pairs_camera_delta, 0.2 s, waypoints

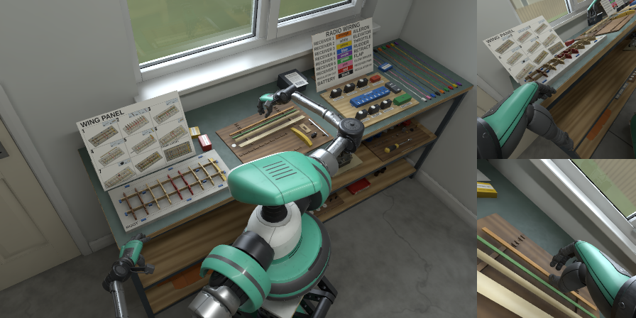R 123 -216 1761, -9 64 77, -62 -64 46, 13, tips 15 33 124, 24 61 126, 6 61 125, -10 40 66, -21 39 60. L -330 345 1326, 19 42 89, 10 89 -44, 96, tips 15 12 123, 21 -106 124, 4 -106 125, -13 -107 122, -28 -104 102. Base. Camera 2106, 4 -66 -75

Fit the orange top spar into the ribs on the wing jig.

R: position x=+17 y=-3 z=+27 rotation rx=+0.5 ry=+2.9 rz=+2.8 grip=-1 thumb thumb_x=+0 thumb_y=+0 thumb_z=+0 index index_x=+0 index_y=+0 index_z=-1 middle middle_x=+0 middle_y=+0 middle_z=+0 ring ring_x=+0 ring_y=+0 ring_z=+0 little little_x=+0 little_y=+0 little_z=+0 | L: position x=+0 y=+0 z=+1 rotation rx=+0.0 ry=-0.3 rz=-0.1 | base forward=+0 left=+1 turn_left=+0.0
